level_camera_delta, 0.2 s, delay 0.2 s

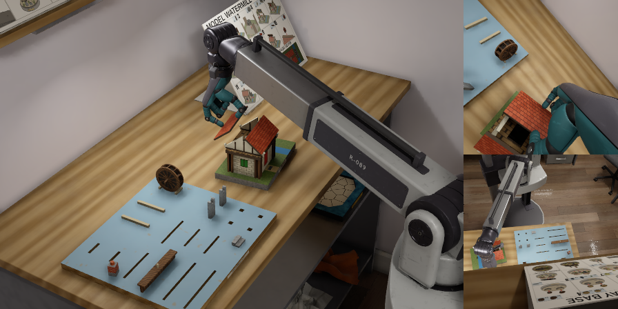R -17 964 1586, 55 80 -24, -73 60 32, 24, tips 16 16 109, 16 79 111, 7 32 70, -7 29 64, -17 31 57. Base. Camera 1954, -1 56 83, 100 2 0

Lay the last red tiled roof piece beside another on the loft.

R518501492499500497485t499507499i501493498m500500501r500500499l500500501 B500500500
